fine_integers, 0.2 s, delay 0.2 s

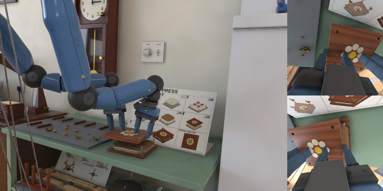R 453 -329 821, -1 21 -98, 8 -98 -21, 48. L 443 -202 820, 1 -19 -98, 8 -98 19, 48. Base. Camera -422 -801 1105, 87 47 -12, 48 -88 5
45336,-32910,82094,-29323,-1176,68,4831,44306,-20245,81995,29506,1196,109,4832,0,0,0

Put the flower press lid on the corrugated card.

45365,-35109,82151,-29278,-1290,199,4650,44359,-23185,82252,29313,1190,107,4652,-1,-3,-4
